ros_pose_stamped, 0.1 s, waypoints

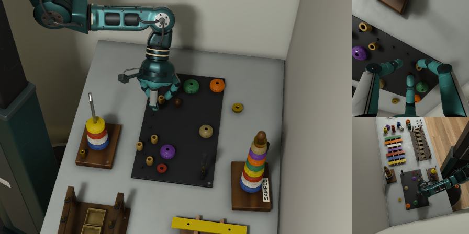R 181 -297 64, 0 0 -100, 94 33 0, 39, tips 0 -28 153, 24 14 153, -24 14 152. Base. Camera -667 -820 1332, 52 28 -81, 49 -87 1
pose: {position: {x: 0.1815, y: -0.2969, z: 0.0644}, orientation: {x: 0.577, y: 0.817, z: 0.002, w: 0.000}}
gripper: {position: 0.0395}
thumb: {thumb_x: 0.0000, thumb_y: -0.0284, thumb_z: 0.1527}
index: {index_x: 0.0240, index_y: 0.0138, index_z: 0.1527}
middle: {middle_x: -0.0242, middle_y: 0.0140, middle_z: 0.1522}
base: {forward: 0.0000, left: 0.0000, turn_left: 0.000}

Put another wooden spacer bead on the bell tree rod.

pose: {position: {x: 0.2130, y: -0.2900, z: 0.0534}, orientation: {x: 0.578, y: 0.816, z: 0.004, w: 0.002}}
gripper: {position: 0.0398}
thumb: {thumb_x: 0.0000, thumb_y: -0.0284, thumb_z: 0.1530}
index: {index_x: 0.0244, index_y: 0.0138, index_z: 0.1528}
middle: {middle_x: -0.0250, middle_y: 0.0147, middle_z: 0.1526}
base: {forward: 0.0000, left: 0.0000, turn_left: 0.001}
